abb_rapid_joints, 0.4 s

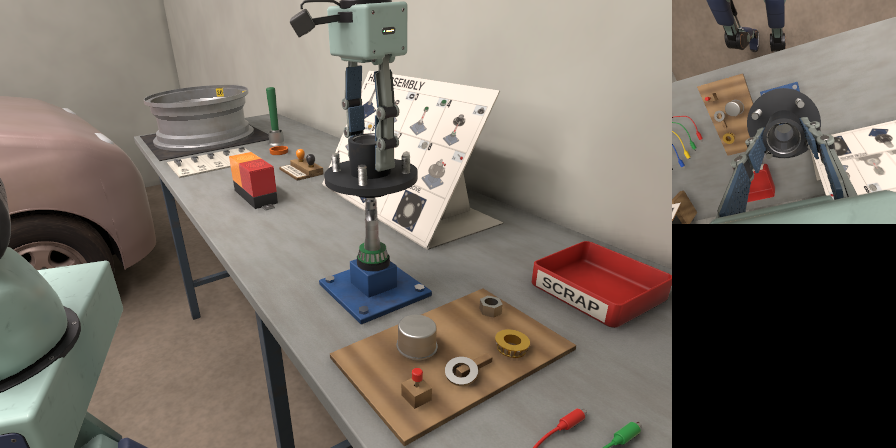R joints -23 16 0 96 0 68 5, 465 187 232, 0 0 -100, -31 95 0, 57. Torso joints 352. Camera 301 -425 415, 16 89 -42, 98 -20 -6
MoveAbsJ [-23.4,16.3,-0.3,95.8,0.1,67.7,5.2], vmax, fine, tool0;
g_MoveTo 57.2;
Set_torso [351.9];

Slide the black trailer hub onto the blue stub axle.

MoveAbsJ [-24.2,18.0,-1.2,100.0,0.5,61.7,4.9], vmax, fine, tool0;
g_MoveTo 44.8;
